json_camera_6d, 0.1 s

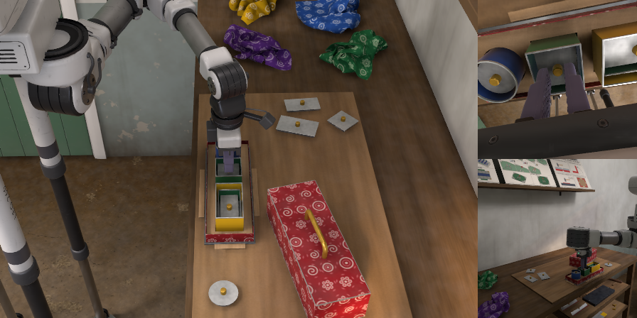R -23 9 1367, 0 73 68, 8 68 -73, 17. Base. Camera 1037, 0 -72 -69
{"arm": {"position": [-0.023, 0.009, 1.367], "rotation": [0.997, -0.052, 0.059, 0.079, 0.682, -0.727], "gripper": 0.017}, "base": [0.000, 0.000, 0.000]}

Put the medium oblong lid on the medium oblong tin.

{"arm": {"position": [-0.013, -0.030, 1.349], "rotation": [1.000, 0.014, -0.010, -0.017, 0.691, -0.723], "gripper": 0.017}, "base": [0.000, 0.000, 0.000]}
